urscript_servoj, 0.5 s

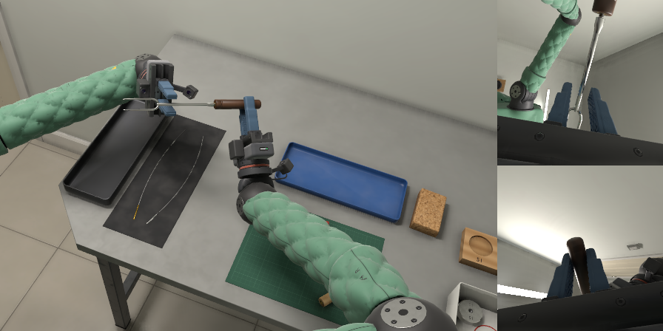R joints -52 116 23 109 110 65 89, 835 -465 252, 82 29 49, 37 37 -85, 18. L joints 73 -7 -68 49 -4 96 21, 771 -321 281, -79 -46 41, 45 2 89, 24. Torso joints 561. Camera 55 -527 1018, 63 3 -78, 16 -98 9
servoj([-0.9058, 2.0299, 0.4056, 1.9052, 1.9182, 1.1418, 1.5612]) # right
rq_move(212) # right
servoj([1.2769, -0.1164, -1.1805, 0.8552, -0.0696, 1.6713, 0.3643]) # left
rq_move(200) # left
set_torso([0.561])

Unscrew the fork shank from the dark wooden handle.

servoj([-0.9060, 2.0292, 0.4055, 1.9052, 1.9183, 1.1421, 1.5625]) # right
rq_move(255) # right
servoj([1.3907, -0.1257, -1.2572, 0.7995, -0.2149, 1.7740, 0.3251]) # left
